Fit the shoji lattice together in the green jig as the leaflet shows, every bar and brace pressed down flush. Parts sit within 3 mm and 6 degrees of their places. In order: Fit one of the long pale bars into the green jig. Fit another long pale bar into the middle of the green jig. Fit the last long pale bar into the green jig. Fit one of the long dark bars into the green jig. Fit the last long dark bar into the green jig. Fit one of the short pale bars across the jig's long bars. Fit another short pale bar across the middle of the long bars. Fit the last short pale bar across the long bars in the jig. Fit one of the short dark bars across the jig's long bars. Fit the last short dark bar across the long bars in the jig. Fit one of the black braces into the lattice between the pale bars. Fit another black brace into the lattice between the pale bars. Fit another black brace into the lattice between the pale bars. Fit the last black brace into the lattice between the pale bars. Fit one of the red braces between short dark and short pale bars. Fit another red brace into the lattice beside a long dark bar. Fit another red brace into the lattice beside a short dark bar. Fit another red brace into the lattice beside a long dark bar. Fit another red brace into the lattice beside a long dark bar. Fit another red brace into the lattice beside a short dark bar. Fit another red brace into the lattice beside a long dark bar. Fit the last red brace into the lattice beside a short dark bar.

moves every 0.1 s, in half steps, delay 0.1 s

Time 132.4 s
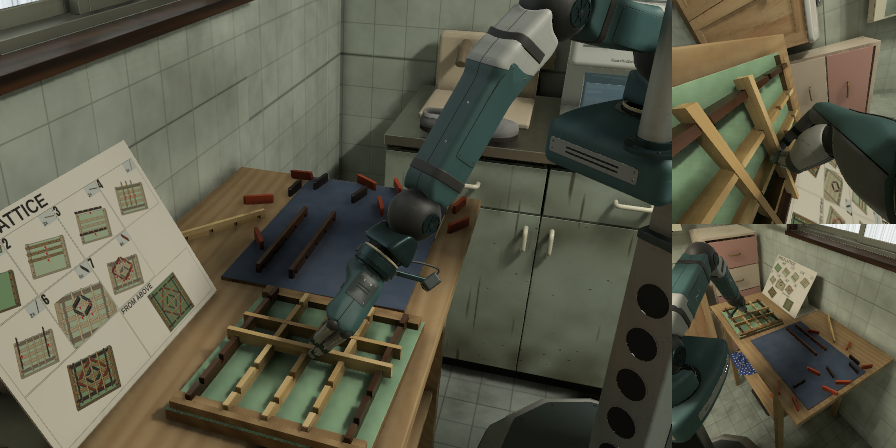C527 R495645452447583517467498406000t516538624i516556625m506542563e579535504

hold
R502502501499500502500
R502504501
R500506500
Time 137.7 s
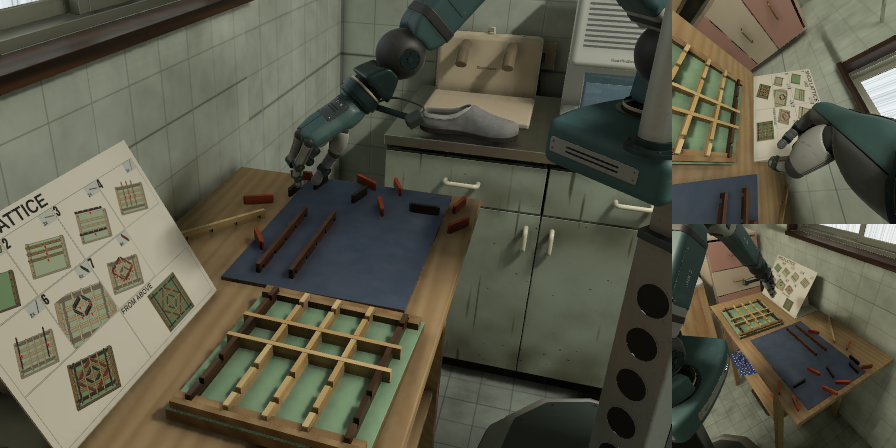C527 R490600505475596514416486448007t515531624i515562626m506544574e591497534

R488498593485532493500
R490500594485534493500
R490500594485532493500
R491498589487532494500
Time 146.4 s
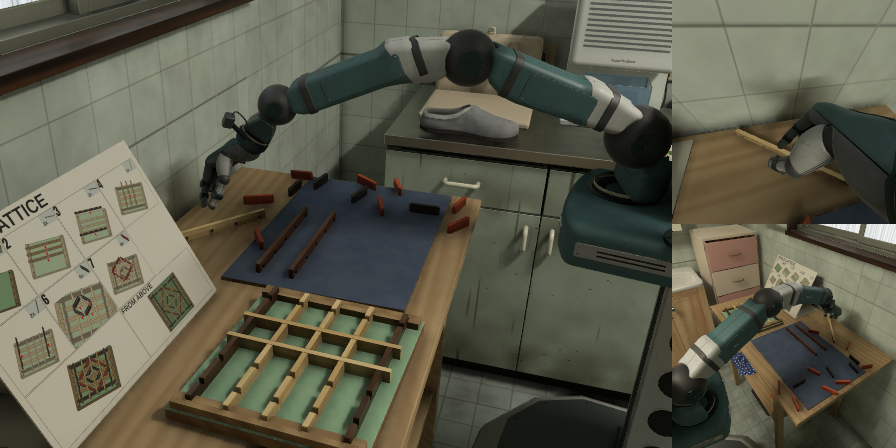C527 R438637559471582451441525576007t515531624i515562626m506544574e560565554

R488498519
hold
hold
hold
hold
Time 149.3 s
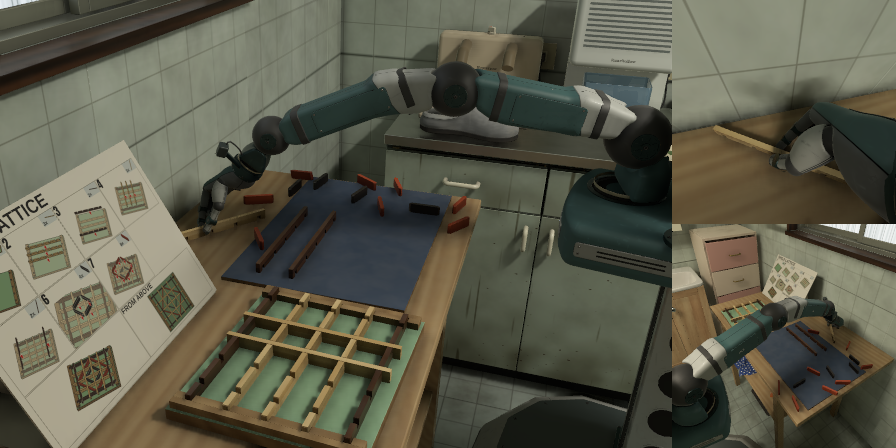C527 R436653562469581450443526578000t515535625i516557626m506544574e555580556

Rt500501499i500498499
Rt500504498i500494497m500500499
Rt501508497i501491496m500500497
Rt501510497i502491497
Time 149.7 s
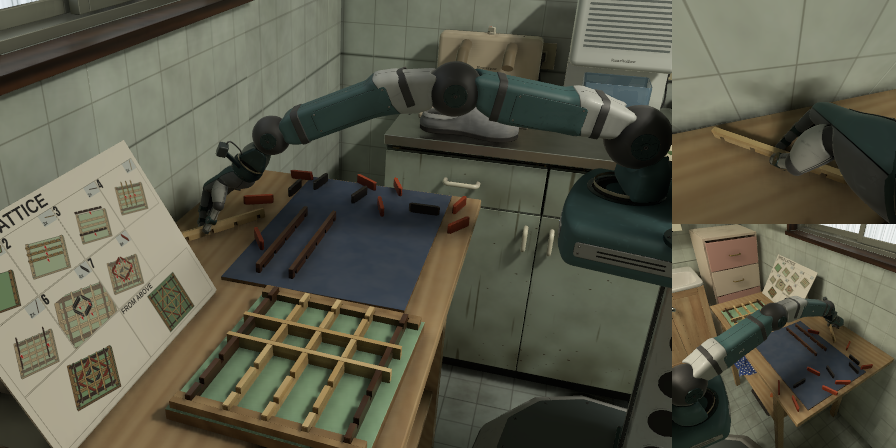C527 R436653562469581450443526578000t515536624i516555625m506544573e555579556

Rm500500497
R500490500m500500497
R502478501i501491497m500500497
R503460500m500500497
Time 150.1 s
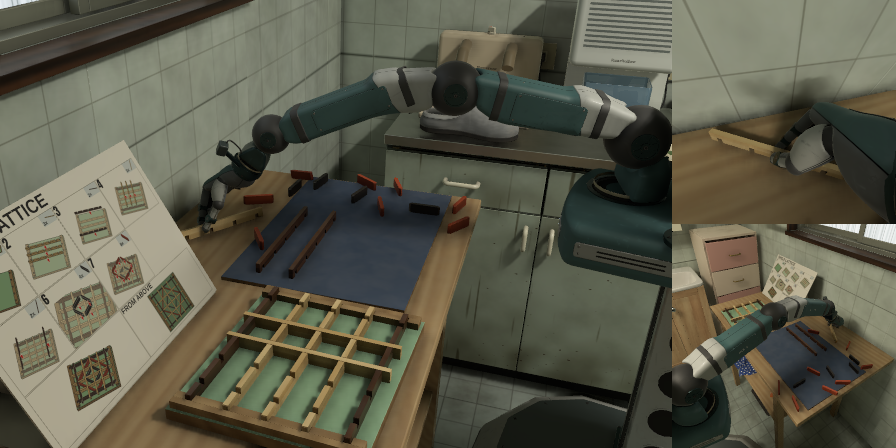C527 R436651562469581450443526578000t515537624i517555625m506544569e556578556

R508446499
R533438493502498501500m500500497
R563440488503496500500
R586448484503496500500
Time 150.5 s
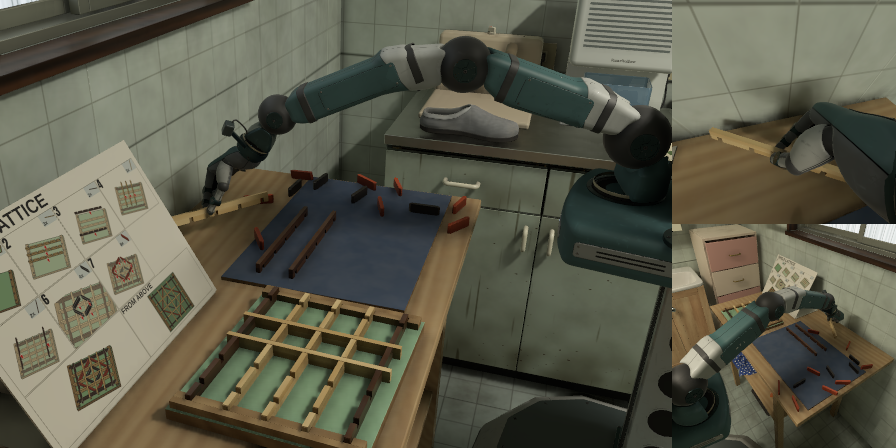C527 R441641561469581451442525578000t515537624i516555625m506544566e559568556

R596462481503494500500m500500497
R599466478504492498500
R597466474504492498500
R592466463507486498500
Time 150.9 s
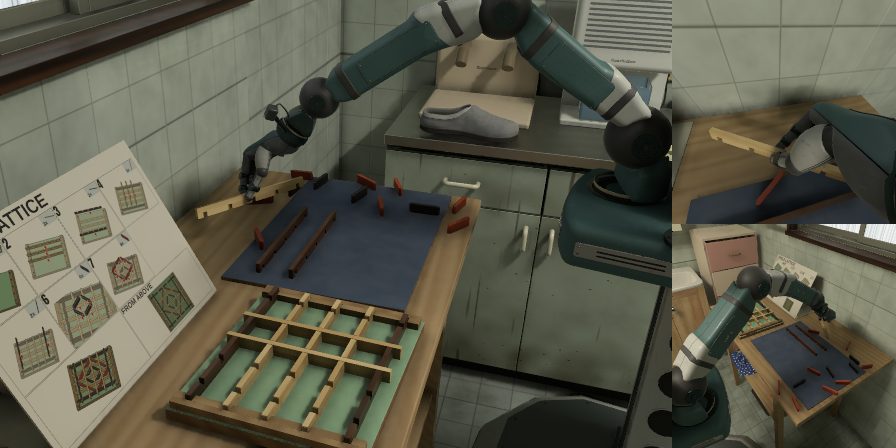C527 R464631556470582452439522576000t515537624i516555625m507544563e576540553

R587468451510480497500
R570472440513474500500
R554476431516468500500
R536482429516466500500
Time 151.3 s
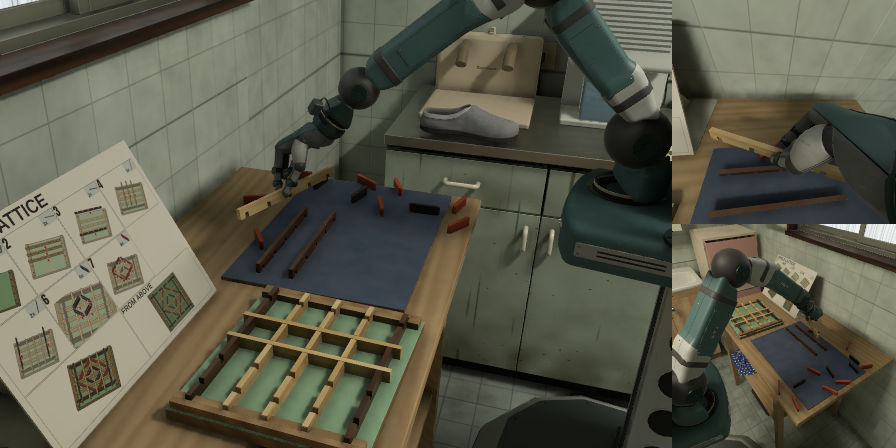C527 R478626547477586454428516567000t515537624i516555625m507544563e586530550

R524486427517466501500
R514488427516466502500
R507490429516468502500
R504492430516468502500
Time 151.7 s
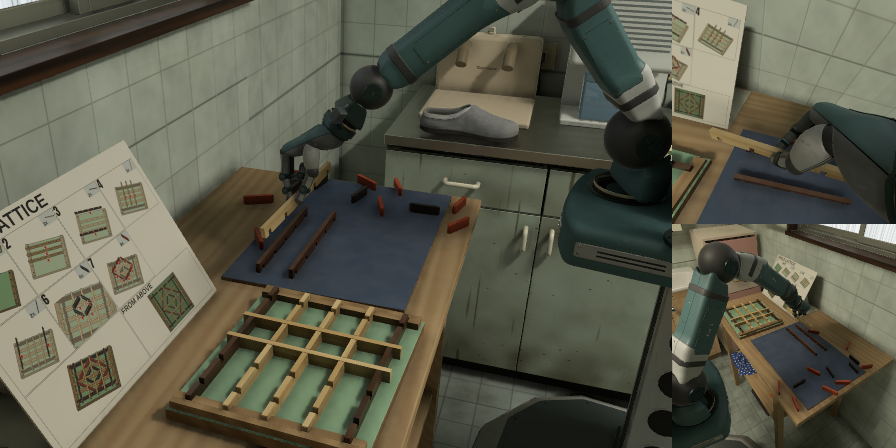C527 R483623532487591461413508548000t515537624i516555625m507544563e591526545

R502492430515468504500
R500492429515468504500
R503494428516468505500
R503494428516468505500
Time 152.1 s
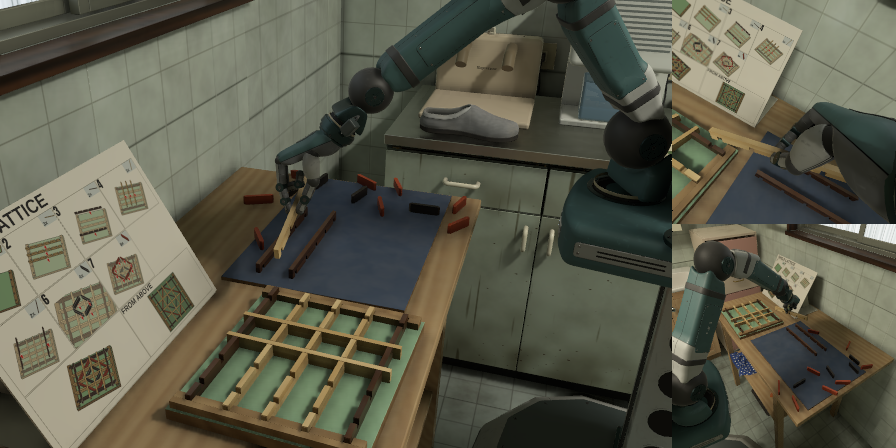C527 R484622516493595471403500523000t515537624i516555625m507544563e591527539

R503492428515468507500
R504494430515468507500
R506494431515468507500
R510492432515468507500
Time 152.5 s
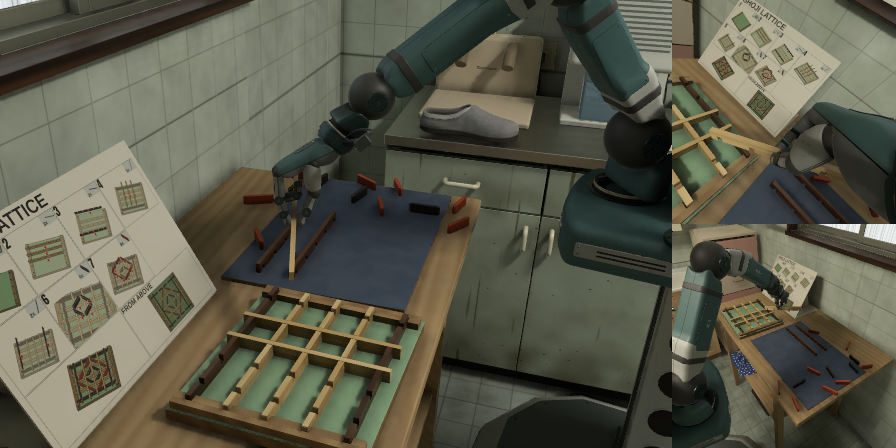C527 R485620502495598481400494499000t515537624i516555625m507544563e591527534

R514492430515468507500
R516492431515468507500
R519494431514468508500
R522494433514468508500
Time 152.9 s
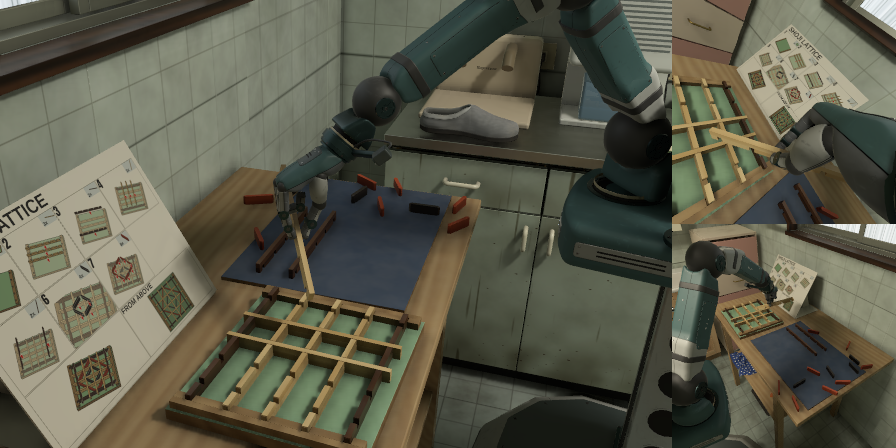C527 R487619490493599490403491477000t515537624i516555625m507544563e591528531

R526494434515468510500
R529494434515468510500
R530494432514468508500
R529492434513470510500
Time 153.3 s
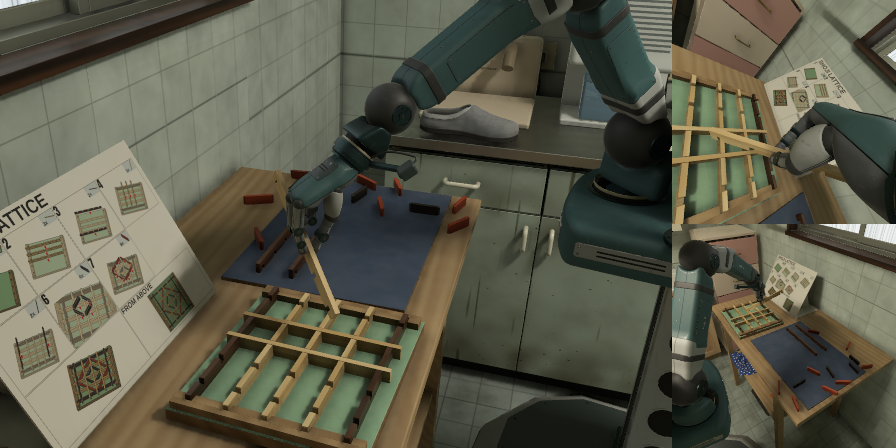C527 R493618475487599500414489451000t515537624i516555625m507544563e594528525

R531494435514468511500
R531494435514468511500
R531494435514468511500
R532494434514470511500
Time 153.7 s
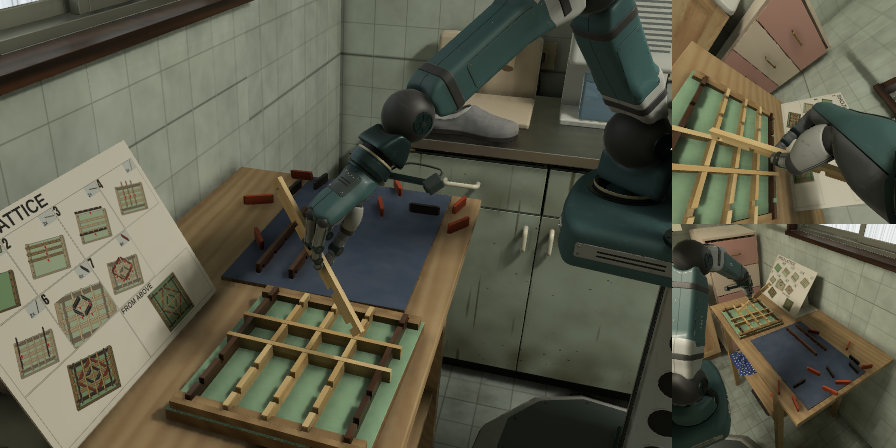C527 R499616462477597507429489430000t515537624i516555625m507544563e596528521

R532494434513470513500
R531494435513470513500
R531496435513470513500
R532496436513470513500
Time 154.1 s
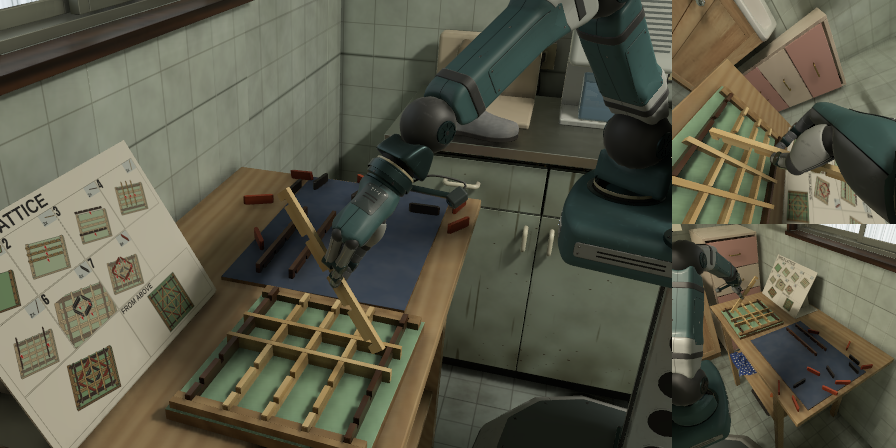C527 R504615448467594510448491415000t515537624i516555625m507544563e598528516

R530496439511472511500
R523496455508480509500
R515496471505486507500
R508498486
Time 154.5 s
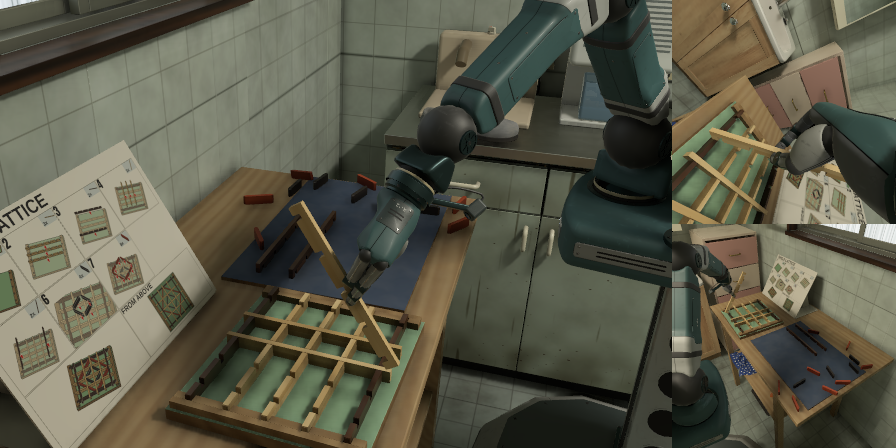C527 R509614438458590511463494407000t515537624i516555625m507544563e599529513

hold
hold
hold
hold
hold
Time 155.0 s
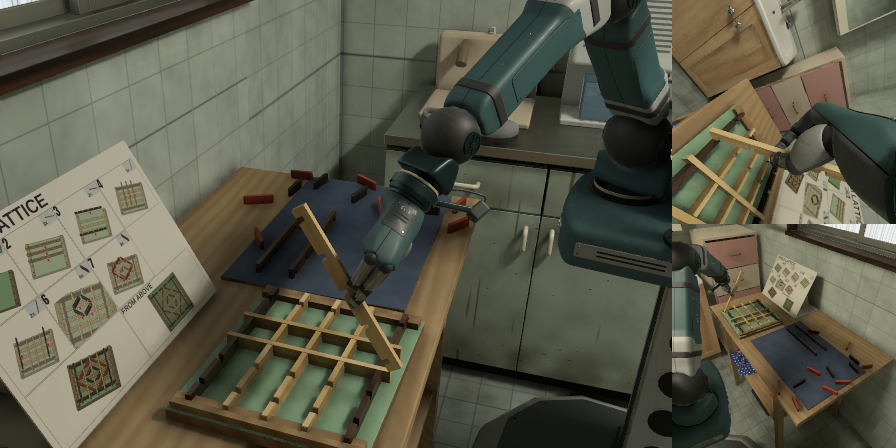C527 R509614438458590510464494407000t515537624i516555625m506542563e599529512

Rm499498500
hold
hold
Rm500498500
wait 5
R500514500
R503530500502498501500
R503542500
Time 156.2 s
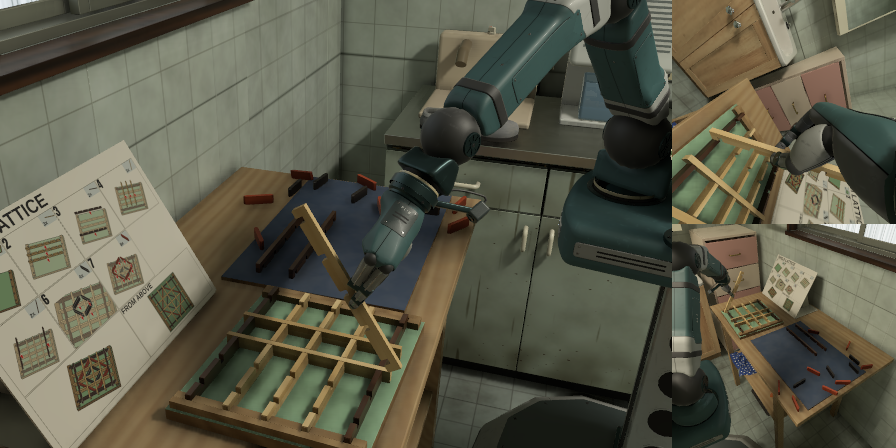C527 R509616438458590510464494407000t515537624i516555625m506541563e598530512

R503544500
R503536500501500498500
R500526500
R486522504500500503500
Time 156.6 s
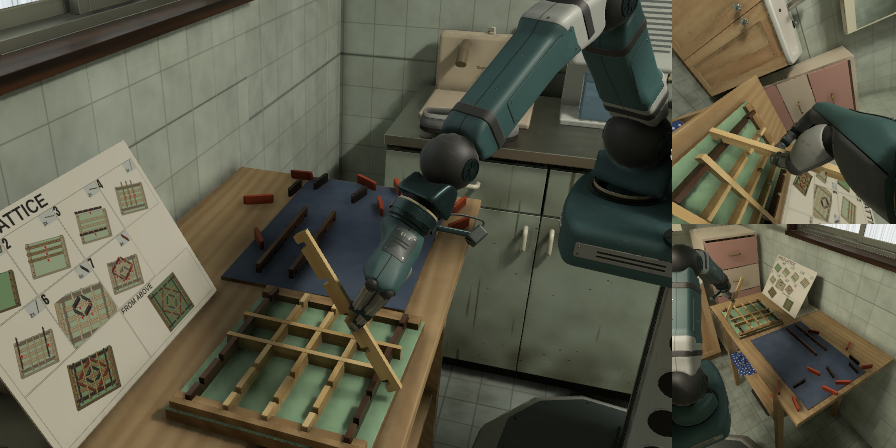C527 R509625437458590511465495407000t515537624i516555625m506541563e596533510

R473522509501500506500
R470522509501500506500
R474522507502500504500
R477522507502500504500
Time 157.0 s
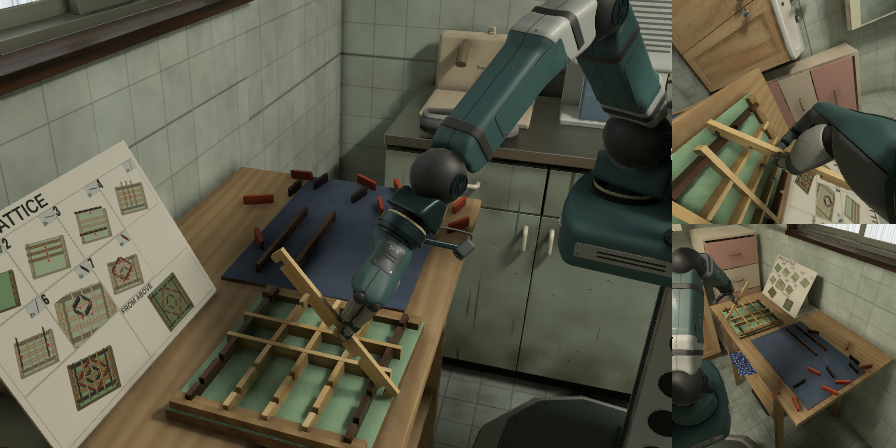C527 R505629439456589512465495407000t515537624i516555625m506541563e593535509

R478522508501500506500
R481524508501500506500
R482524506
R483526505500500503500
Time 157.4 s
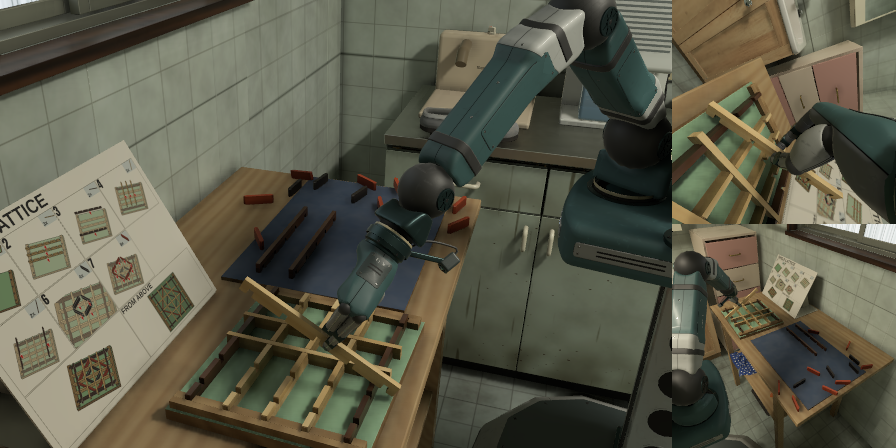C527 R500634440453587512465494407000t515537624i516554625m506541563e589540507

R486526504500500503500
R489526504500500503500
R492528504
R495522503
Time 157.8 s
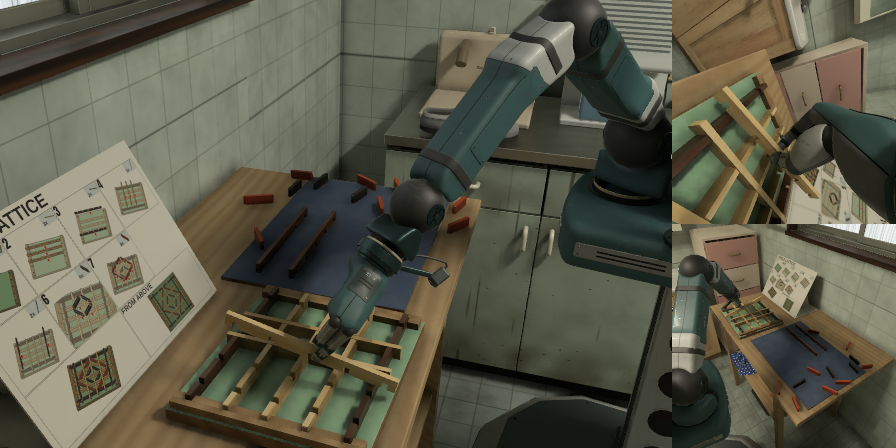C527 R497639441451586513465494407000t515537624i516554625m506541563e586542506

R498514503502500501500
hold
R498500499
R497494498
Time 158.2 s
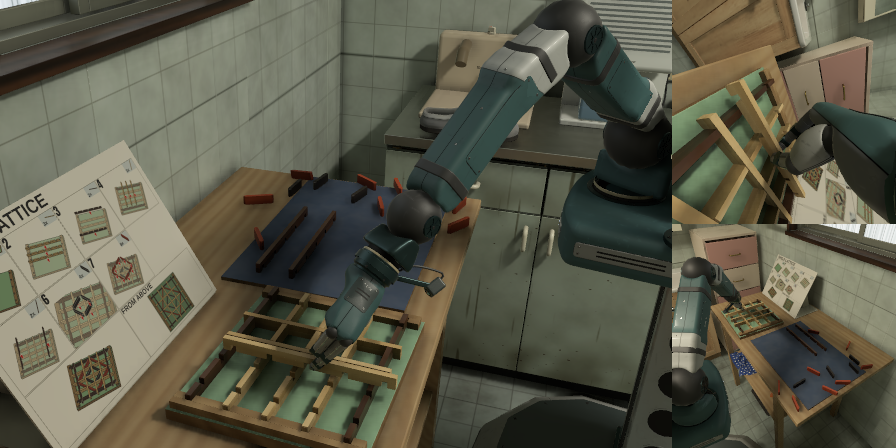C527 R496643442451586513465494406000t515537624i516554625m506541563e585544506

R494490495
R486490492500502497500
R480496490499506492500
R477500490499508489500
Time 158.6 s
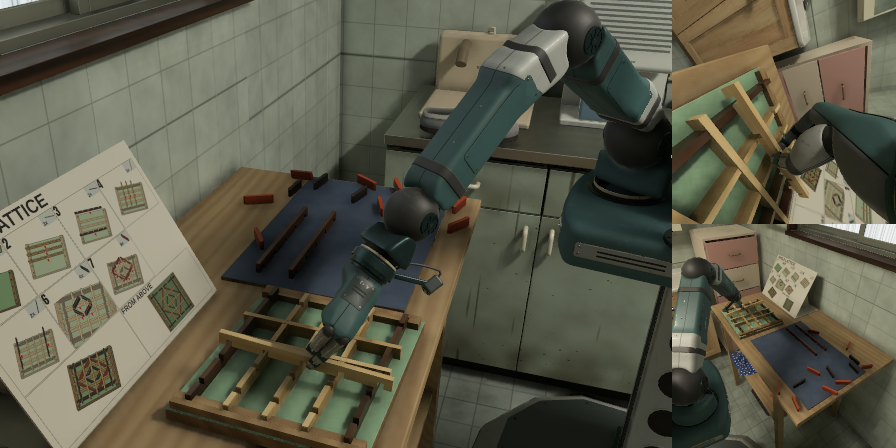C527 R494641440452587514464495407000t515537624i516555625m506541563e584546505

R480500490499506492500
R488498493
hold
hold
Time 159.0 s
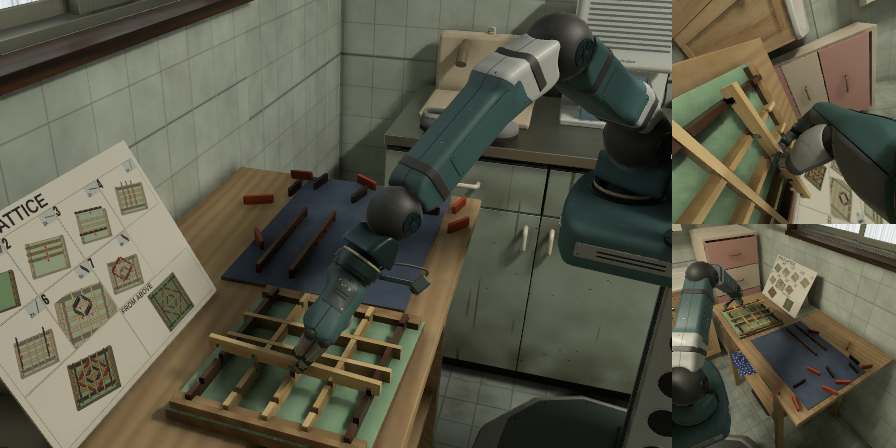C527 R491642438457589515460497408000t515537624i516555625m506541563e582549504

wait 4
R502500501
hold
hold
R500498500
hold
hold
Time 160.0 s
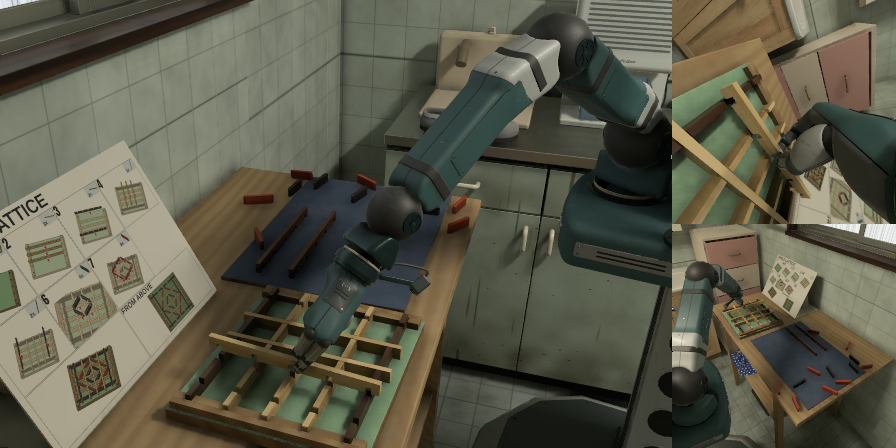C527 R491641438457589515461496408000t515537624i516555625m506541563e582548504

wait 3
R500500500499500502500
hold
R501500498500498503500
R500504500500498503500
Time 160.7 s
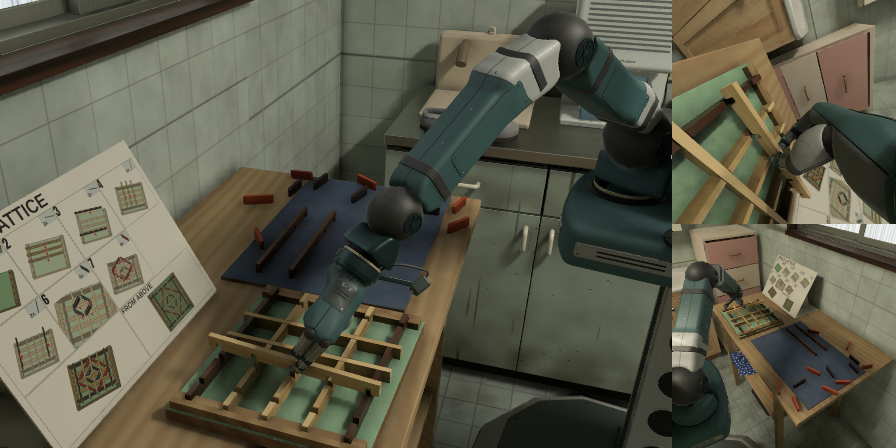C527 R491641438456589514461495408000t515537624i516555625m506541563e582548504

R500510500
R500512500
R500510500
hold
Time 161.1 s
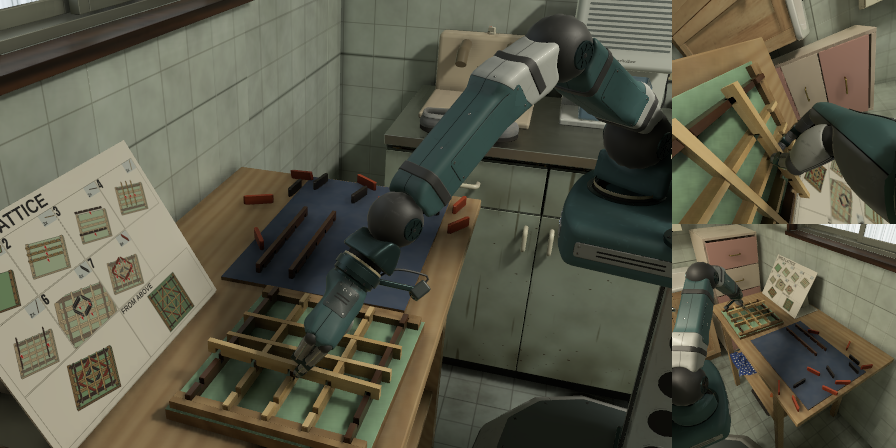C527 R491644438455588514461495408000t515537624i516555625m506541563e582549504

hold
hold
hold
hold
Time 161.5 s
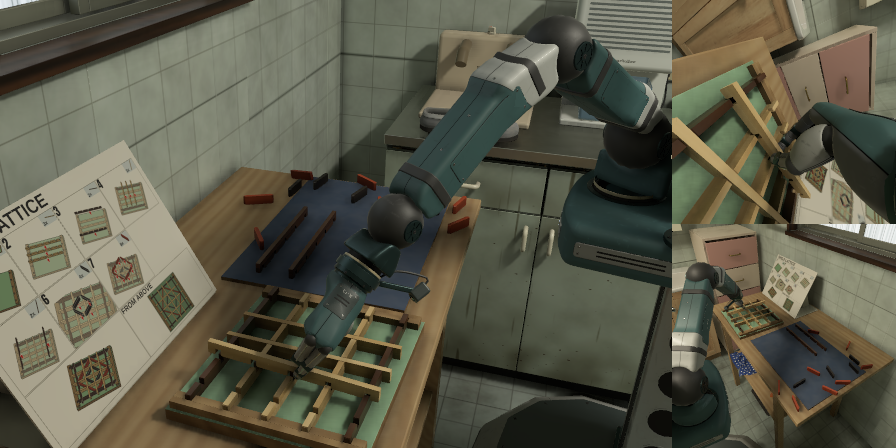C527 R491644438455588514461495408000t515537624i516555625m506541563e582550504

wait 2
R502500501499500502500
hold
R502504501
R502506501
R500508500
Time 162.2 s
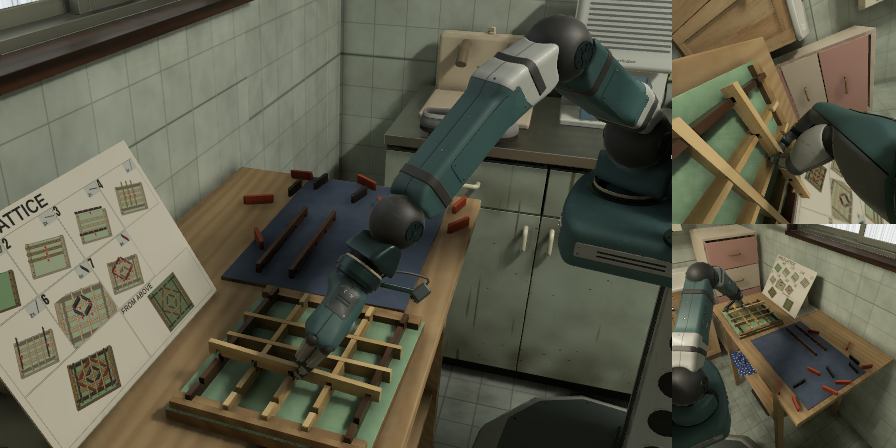C527 R491644438455588514461495408000t515537624i516555625m506541563e582550504

R500510500
hold
hold
hold
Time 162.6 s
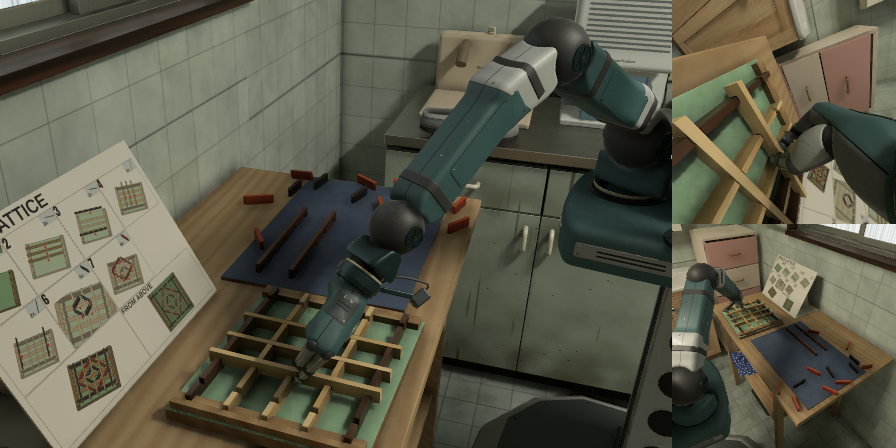C527 R491646438455588514461494408000t515537624i516555625m506541563e581550503

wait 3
R500498500
R500496500
R499496502500500503500
R499500502
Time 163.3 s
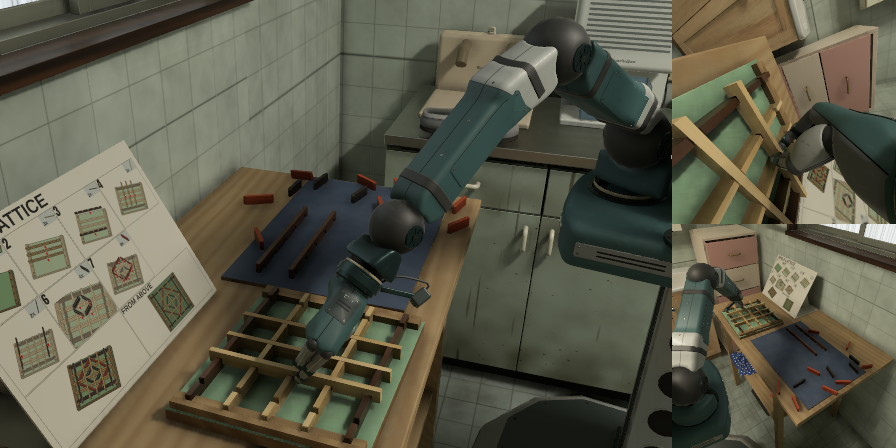C527 R491646438455588514461495408000t515537624i516555625m506541563e581550503

R499504502499500502500
R499506502
R500504500
R500502500
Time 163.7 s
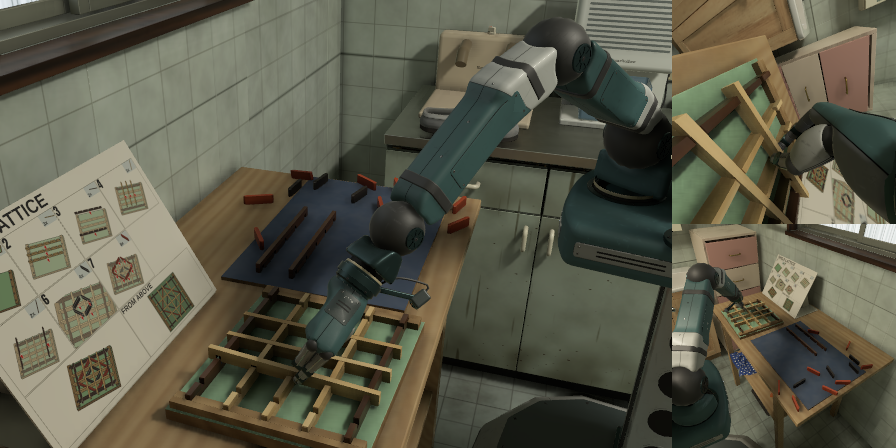C527 R491646439454588513462494408000t515537624i516555625m506541563e581550503

hold
hold
R500500500
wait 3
R500502500
R499506502
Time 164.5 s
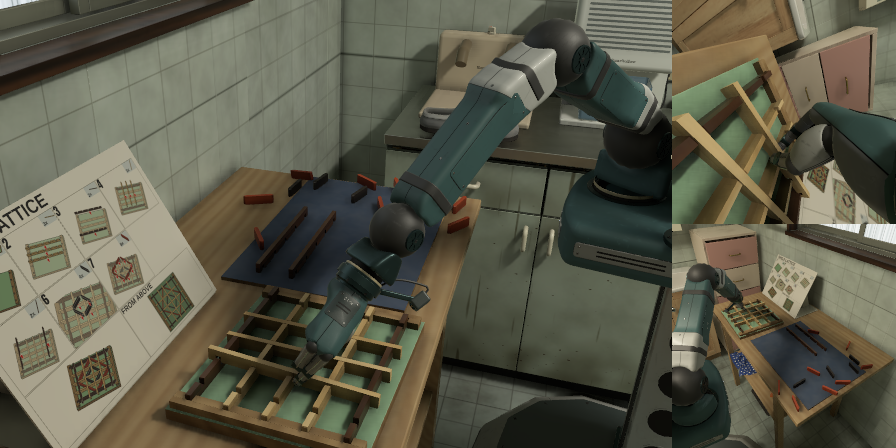C527 R491647438454588513462493408000t515537624i516555625m506541563e581551503

R499508502
R500506500
R500504500
hold
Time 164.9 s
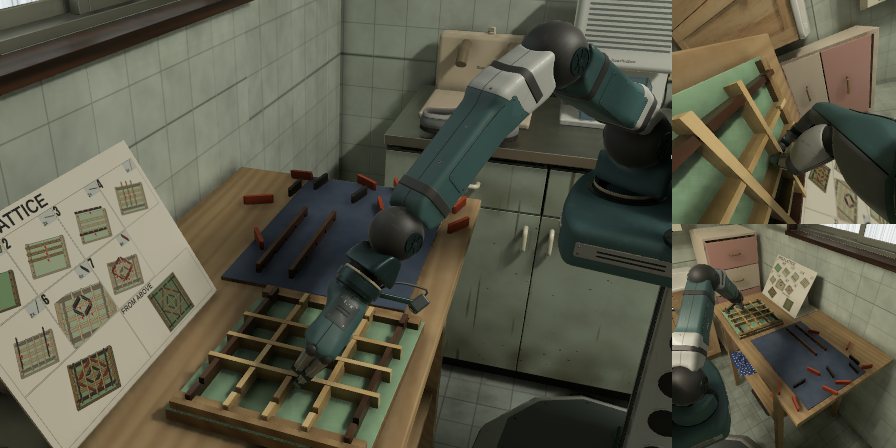C527 R490648438454588513462493408000t515537624i516555625m506541563e581551503

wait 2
Rt501504499i501496499
Rt500499500i500499500
Rt500498500i500502500
Rt500496500i499504500
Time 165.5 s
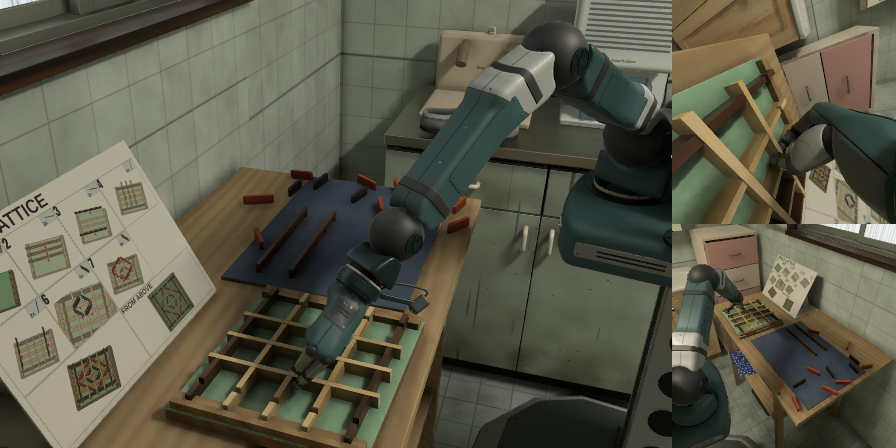C527 R490648438454588513462493408000t515535624i516556626m506541563e580552503

Rt500496500i499505500
hold
Rt500499500i499503500m500501504
Ri500502500m500502506
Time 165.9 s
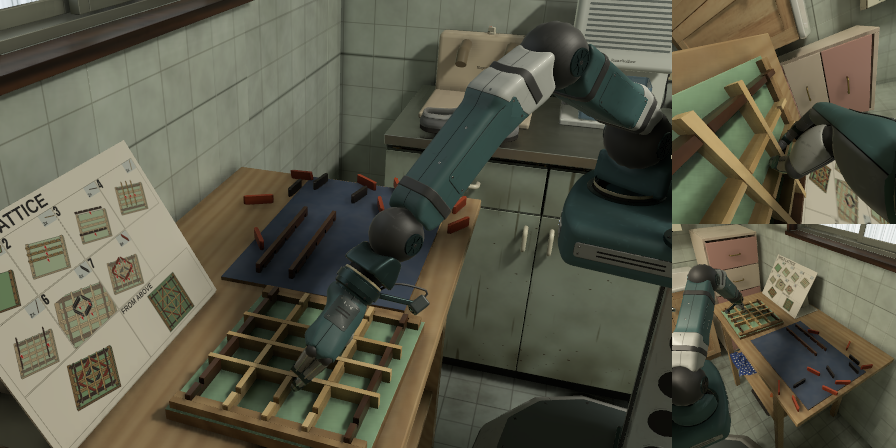C527 R490648438454588513462494408004t514531624i515561626m506541564e580552503

Rm500502506
R502498501m500500504
R502494501m500500502
R500484500m500500502
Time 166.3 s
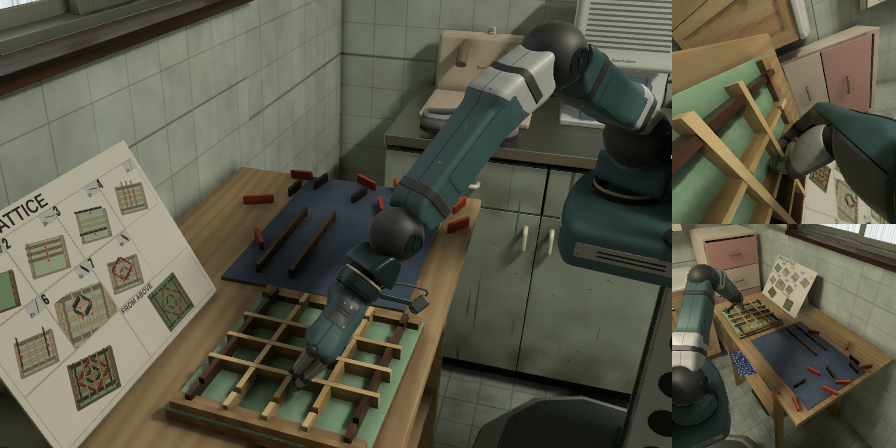C527 R491648439454588513462493408005t515531624i516562626m506542570e581551503

R500468503m500500502
R499450507498502499500m500500502
R499450527495510496500m500501502
R499468560490520490500
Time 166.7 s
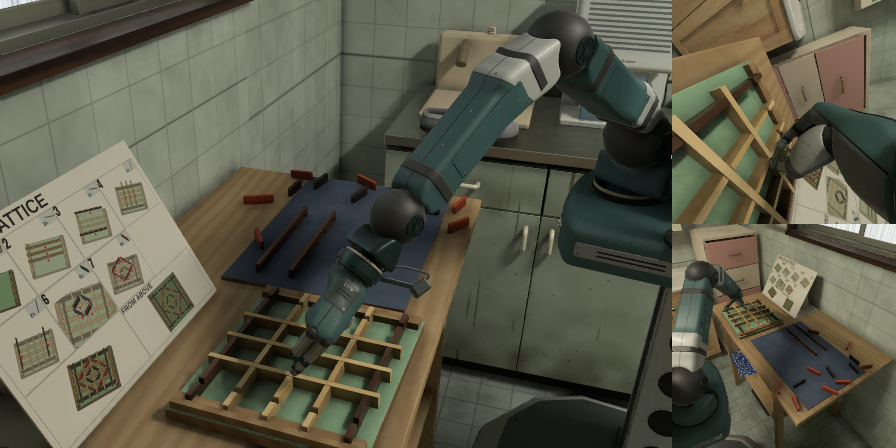C527 R491639441455588513459492409005t515531624i516562626m506542572e583546506

R497484584487528487500
R495492593486532486500m500501501
R497498592484532488500m500501501
R497500592486532489500m500501501
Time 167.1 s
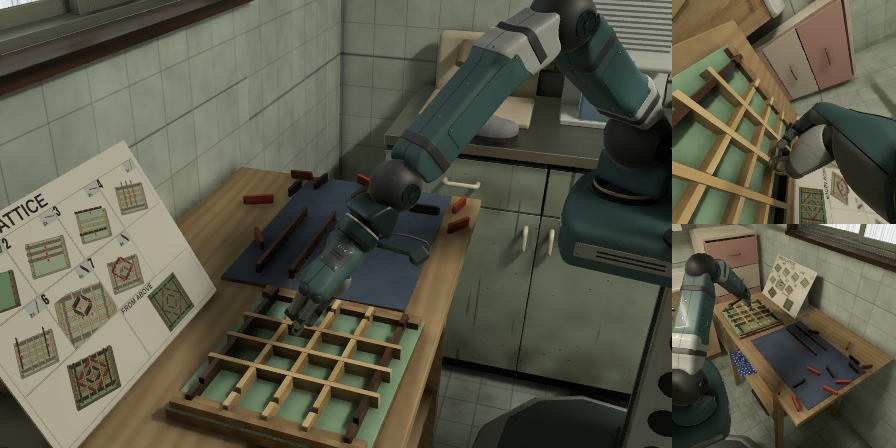C527 R491637457465593512441488420006t515531624i516562626m506543573e584540512

R495500593486532489500
R495498593486532489500
R497498592486532489500
R497500592486532489500
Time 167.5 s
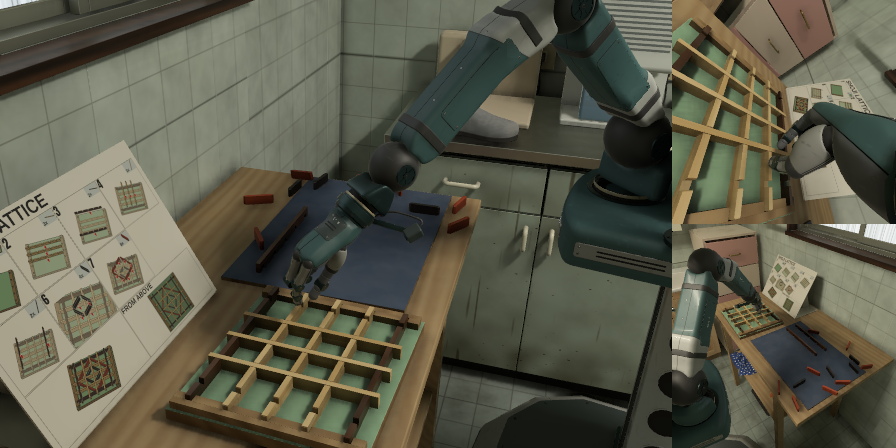C527 R491637478476597508421485440006t515531624i516562626m506544574e586534523

R497500592485532490500
R498500590486532492500
R496498589486532492500
R498500590485534493500
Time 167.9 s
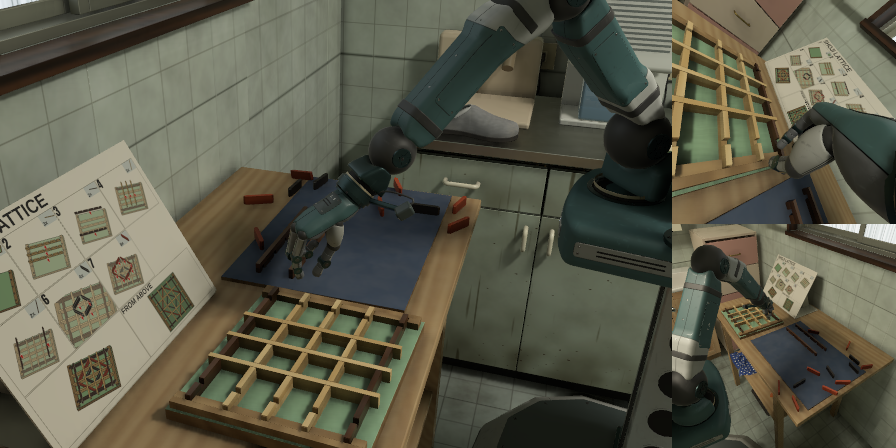C527 R491637497484599501408486463006t515531624i516562626m506544574e587531530

R496500589485534493500
R499500588485532493500
R499500588485534493500
R499500588485534496500
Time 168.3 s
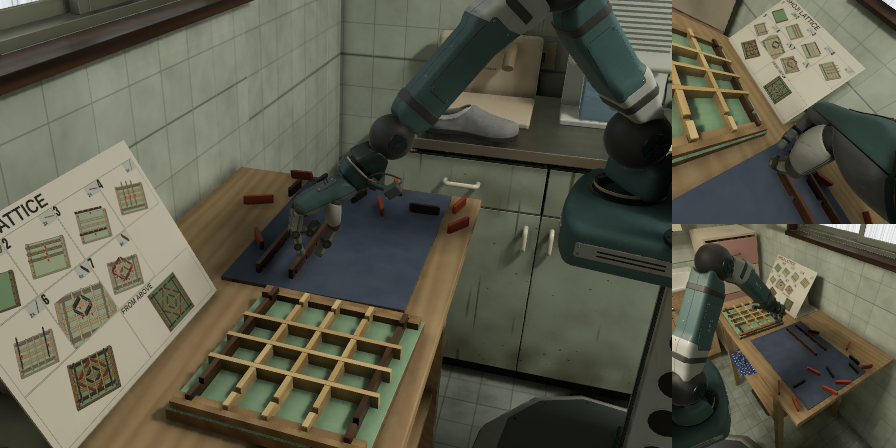C527 R491637515488599493401487489006t515531624i516562626m506544574e588529537

R498500587485532496500
R499500586485532496500
R499500586485532496500
R500500584485532496500
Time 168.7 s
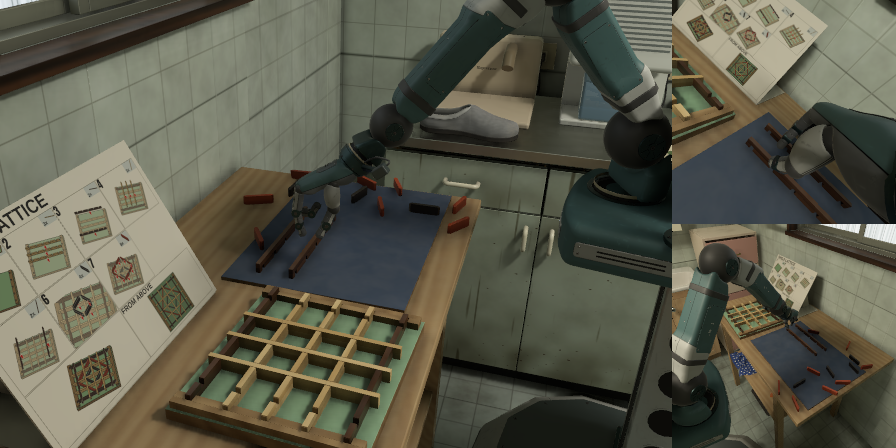C527 R491637532488598484402490515006t515531624i516562626m506544574e589528543

R501500570487526497500
R502500550491518498500
R501500528496510499500
R500500516
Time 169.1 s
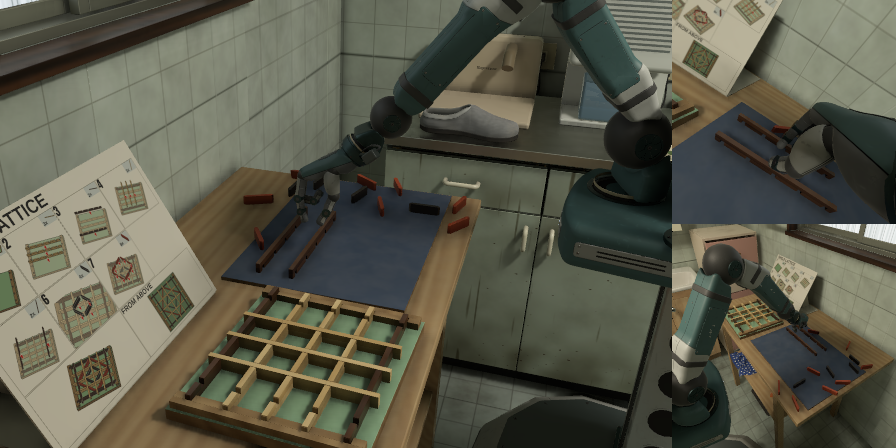C527 R491637542486597479405493530006t515531624i516562626m506544574e590527547

hold
hold
hold
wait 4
R500514500
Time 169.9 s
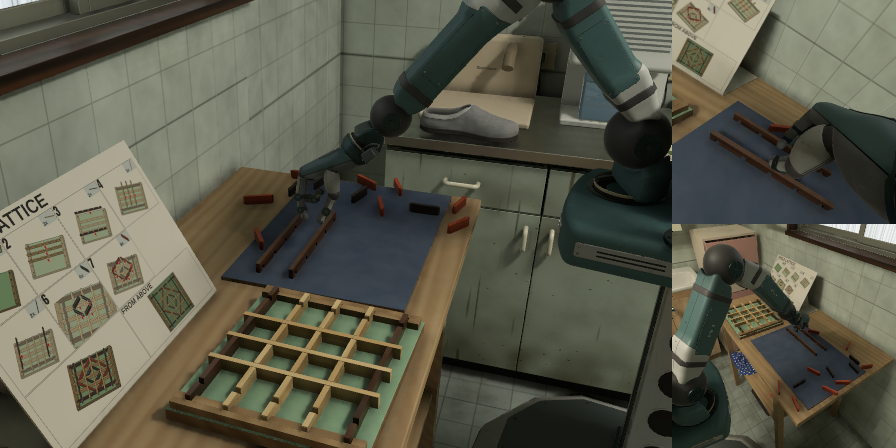C527 R491637543486597479405493531006t515531624i516562626m506544574e590527547

R500530500
R500542500
R500544500
R500538500
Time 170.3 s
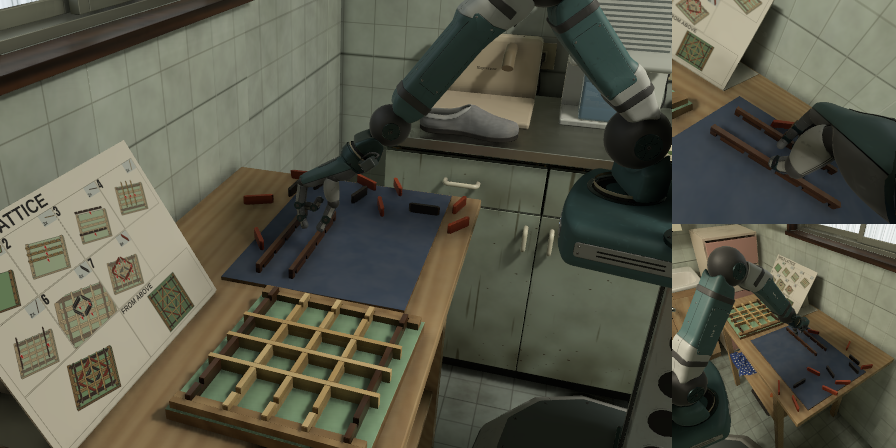C527 R491644543486597479405493531006t515531624i516562626m506544574e585531547

R500532500
R500522500
R499514502
hold
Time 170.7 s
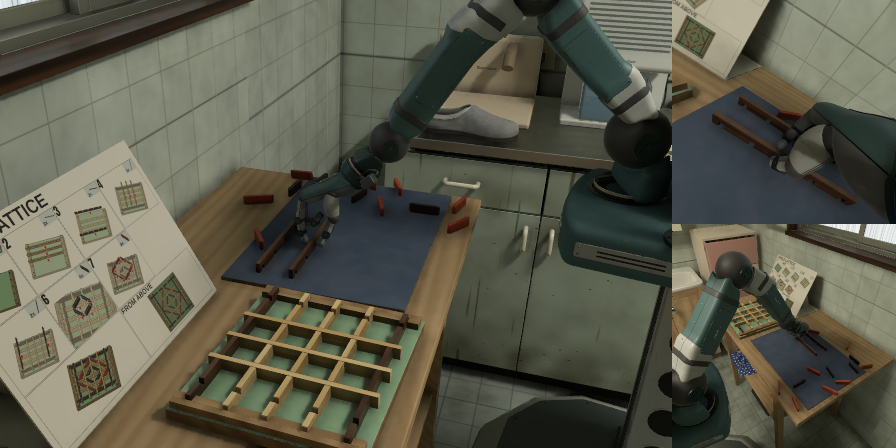C527 R491650543486597479405493530006t515531624i516562626m506544574e582533547

hold
hold
Rt500504500i500494500
hold
Rt501504500i501493499
